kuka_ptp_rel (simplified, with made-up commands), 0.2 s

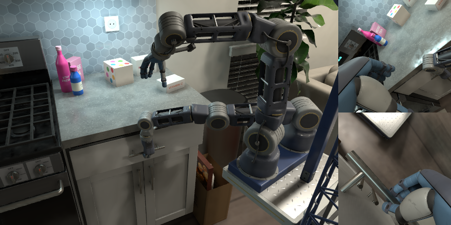R joints -51 89 -14 15 12 74 -121, 682 360 65, 63 -12 -77, -75 15 -64, 2, tips 12 33 103, 18 48 105, 3 48 105, -11 50 102. L joints 15 -1 -47 92 33 73 -68, 467 438 556, 0 0 -100, -100 0 0, 81, tips 13 10 103, 18 -89 104, 3 -89 105, -11 -90 102. Torso joints 630. Camera -216 878 900, 70 -51 -50, -59 -81 1

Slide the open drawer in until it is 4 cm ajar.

R: PTP_REL {A1 -0.12, A2 -0.49, A3 0.58, A4 1.10, A5 -0.58, A6 -0.62, A7 0.08}
R: GRIP(5.4)
R: SET_thumb({thumb_x -1.0, thumb_y -6.9, thumb_z 1.9})
R: SET_index({index_x 1.4, index_y 7.3, index_z 2.2})
R: SET_middle({middle_x 0.0, middle_y 5.0, middle_z 1.0})
R: SET_ring({ring_x -0.3, ring_y 5.1, ring_z 0.8})
L: PTP_REL {A1 2.32, A2 0.06, A3 2.24, A4 0.00, A5 0.09, A6 0.04, A7 -0.07}
